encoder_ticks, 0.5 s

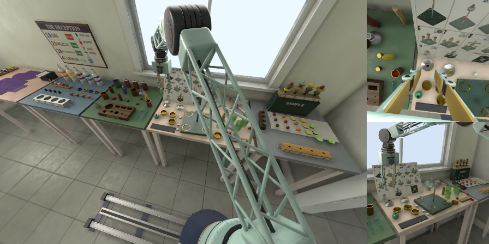R joints -35 58 56 0 66 35, 866 591 165, 0 0 -100, 0 -100 0, 48. Torso joints 124. Base. Camera 56 229 751, 64 16 -75, 25 -97 0
1646,2712,2681,2046,2800,2447,48,124,0,0,2048

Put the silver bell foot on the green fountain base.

1646,2713,2682,2046,2799,2447,48,76,0,0,2048
